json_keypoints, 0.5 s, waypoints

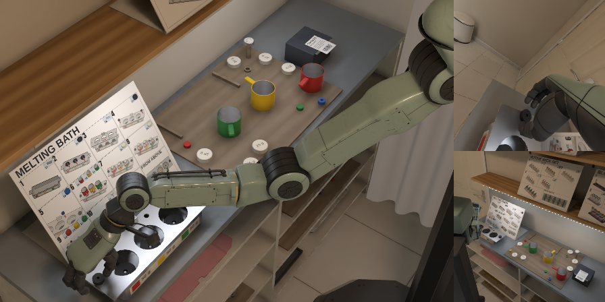R 826 231 79, 9 -6 -99, 76 65 3, 44, tips 19 25 148, 31 88 150, 9 88 150, -14 48 79. Base. Camera 479 1080 1422, 3 -69 -72, -100 -4 0
{"arm": {"points": [815.1, 239.0, 198.7, 801.9, 210.7, 78.5, 850.5, 251.9, 80.4], "thumb": [19.0, 24.8, 148.1], "index": [31.0, 87.6, 149.8], "middle": [8.5, 87.7, 149.8], "ring": [-13.5, 48.1, 79.3]}, "base": [0.0, 0.0, 0.000]}

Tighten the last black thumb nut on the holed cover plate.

{"arm": {"points": [811.2, 275.7, 197.1, 811.2, 243.3, 78.3, 853.2, 279.3, 81.4], "thumb": [19.1, 24.9, 148.1], "index": [31.0, 86.9, 149.8], "middle": [8.5, 87.2, 149.6], "ring": [-13.5, 48.1, 79.4]}, "base": [-0.1, 0.0, 0.000]}
